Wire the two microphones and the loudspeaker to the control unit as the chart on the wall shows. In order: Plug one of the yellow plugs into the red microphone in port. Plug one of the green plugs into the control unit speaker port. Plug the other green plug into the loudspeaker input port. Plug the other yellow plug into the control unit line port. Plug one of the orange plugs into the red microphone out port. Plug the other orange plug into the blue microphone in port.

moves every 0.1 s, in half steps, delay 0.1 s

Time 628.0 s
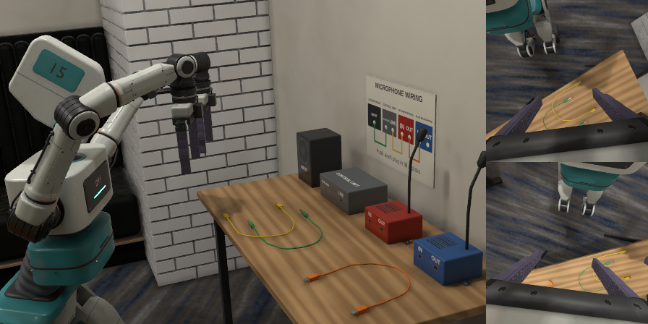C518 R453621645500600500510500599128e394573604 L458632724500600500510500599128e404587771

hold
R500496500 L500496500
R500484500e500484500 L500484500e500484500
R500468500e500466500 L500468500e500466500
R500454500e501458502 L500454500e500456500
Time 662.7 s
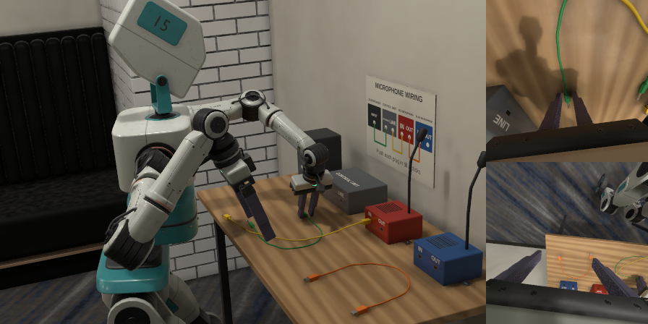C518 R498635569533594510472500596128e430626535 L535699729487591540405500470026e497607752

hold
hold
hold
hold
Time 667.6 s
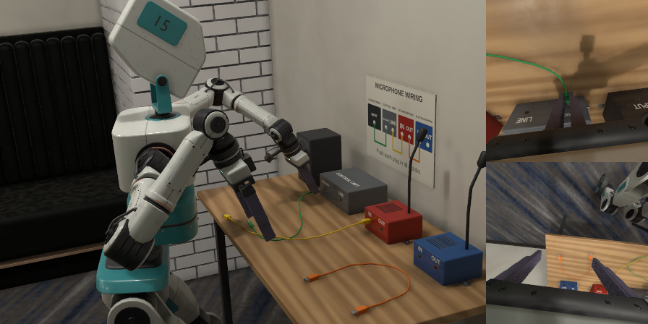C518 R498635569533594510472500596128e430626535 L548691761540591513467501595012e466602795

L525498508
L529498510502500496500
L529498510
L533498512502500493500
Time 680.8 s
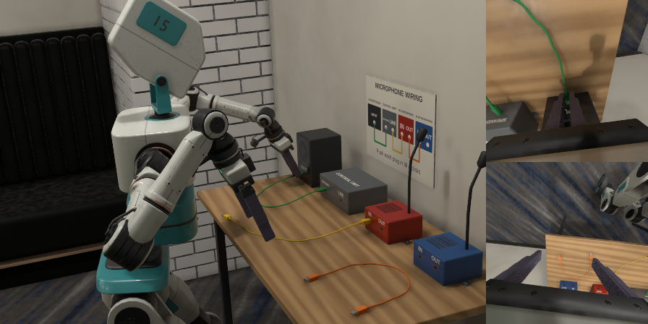C518 R498635569533594510472500596128e430626535 L537691808540591513469500595012e439609807

L526496510
L523496510
hold
hold
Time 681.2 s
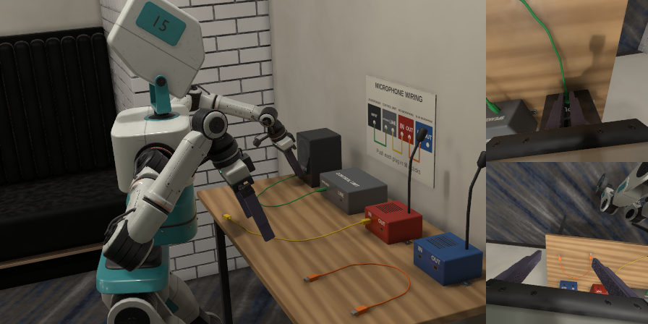C518 R497635568533594510472500596128e430626535 L538691808540591513469500595012e439609807

L512498506503500495500
L501498502502500496500
L497498500502500499500
L493498498500500500500
hold
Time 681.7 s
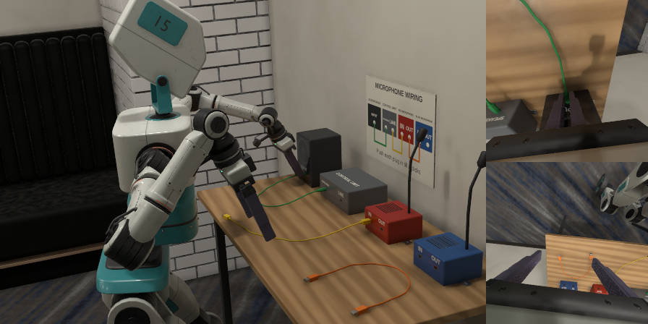C518 R498635569533594510472500596128e430626535 L538691808540591514469500595012e439609808

hold
hold
L499498498
hold
L497498500
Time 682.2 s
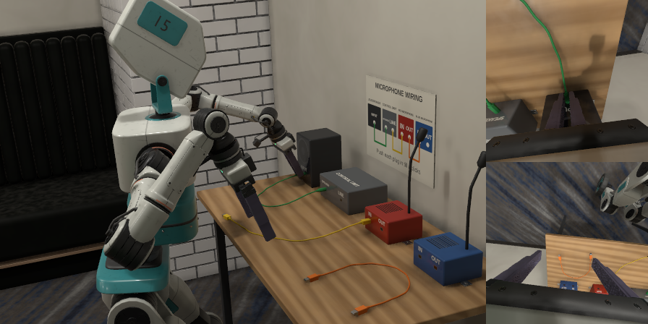C518 R498635569533594510472500596128e430626535 L538691808540591513469500595012e439609807

hold
L500500500
hold
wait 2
L500500500500500500522
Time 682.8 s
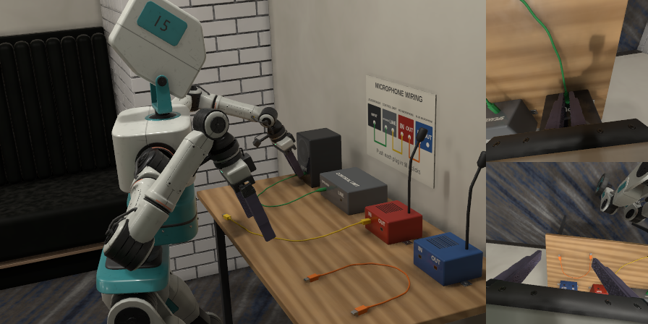C518 R498635569533594510472500596128e430626535 L538691808540591513469500595012e439609807

hold
hold
hold
hold
hold
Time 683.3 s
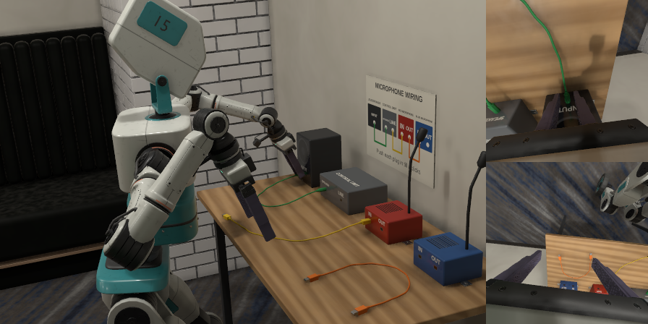C518 R498635569533594510472500596128e430626535 L538691808540591513469500595034e439609807

L493494498
L473472488500498500500
L453450476500492500500
L437446453502476499500
